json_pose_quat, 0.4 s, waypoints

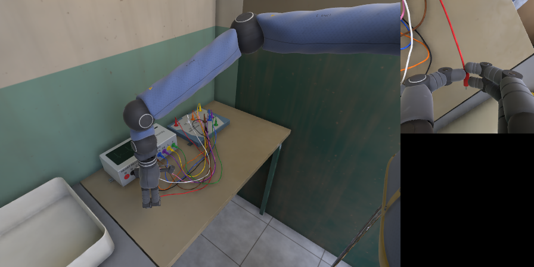R 765 143 84, -2 6 -100, -64 76 5, 0, tips 0 -14 159, 15 5 161, -15 12 160. Base. Camera 309 452 778, 48 -64 -60, -81 -59 -2
{"arm": {"position": [0.765, 0.143, 0.084], "rotation": [0.001, -0.343, 0.939, 0.030], "gripper": 0.000, "thumb": [0.000, -0.014, 0.159], "index": [0.015, 0.005, 0.161], "middle": [-0.015, 0.012, 0.160]}, "base": [0.000, 0.000, 0.000]}

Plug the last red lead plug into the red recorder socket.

{"arm": {"position": [0.871, 0.122, 0.084], "rotation": [0.027, -0.109, 0.994, -0.016], "thumb": [0.000, -0.003, 0.152], "index": [0.015, -0.005, 0.155], "middle": [-0.015, 0.003, 0.156]}}
